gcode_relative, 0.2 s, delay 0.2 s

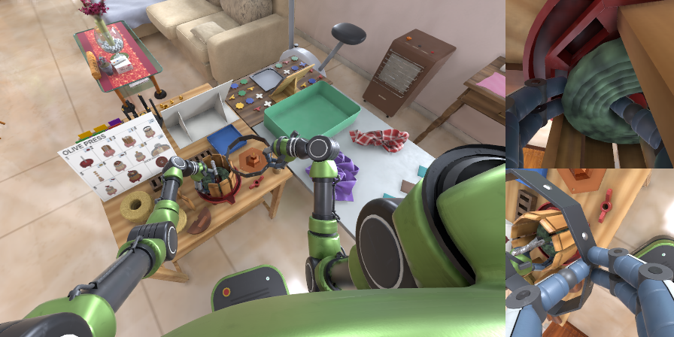R 488 -204 1102, 30 23 -92, -60 -71 -37, 0, tips 0 -7 145, 12 7 146, -12 7 146. L 593 56 838, -22 -23 -95, 68 -73 2, 37, tips 0 26 144, 12 -28 146, -12 -29 146. Base. Camera 100 -20 1757, 49 -14 -86, -28 -96 0

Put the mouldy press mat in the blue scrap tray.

T2 G91 G1 X0.2 Y0.1 Z18.3 A0.0 B0.0 C0.0 S22.5
